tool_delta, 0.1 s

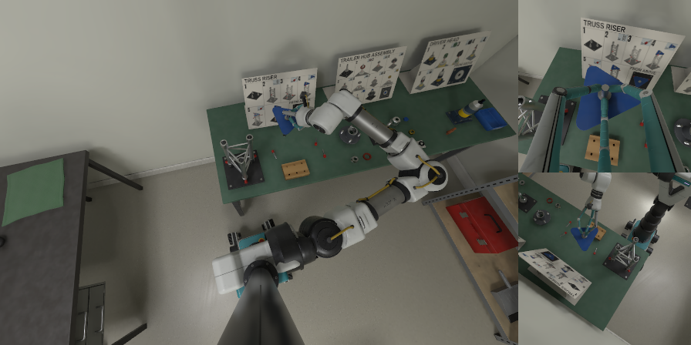R 135 741 571, -27 72 64, 94 33 3, 19, tips 0 -12 200, 9 10 201, -19 11 199. Base. Camera 1866, 0 93 36, 100 1 0

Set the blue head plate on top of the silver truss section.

R517454454506496492485t500507498i493489496m500500500 B500500500
